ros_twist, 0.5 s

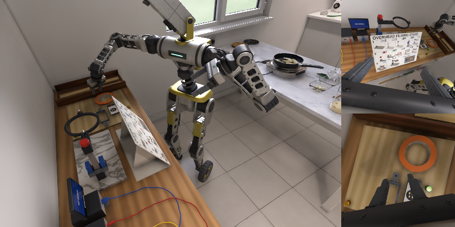R 353 -519 177, 1 -41 -91, -100 -2 0, 44. L 328 237 446, 40 -70 -59, -84 -54 8, 110. Base. Camera 910 570 849, -60 -48 -64, -59 80 -5

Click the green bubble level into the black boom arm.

right_twist: {linear: {x: -0.160, y: 0.122, z: -0.122}, angular: {x: -0.36, y: -0.02, z: 0.15}}
right_gripper: {position: 0.044}
left_twist: {linear: {x: 0.000, y: 0.000, z: 0.000}, angular: {x: 0.00, y: 0.00, z: 0.00}}
left_gripper: {position: 0.110}
cmd_vel: {linear: {x: 0.000, y: 0.000}, angular: {z: 0.000}}
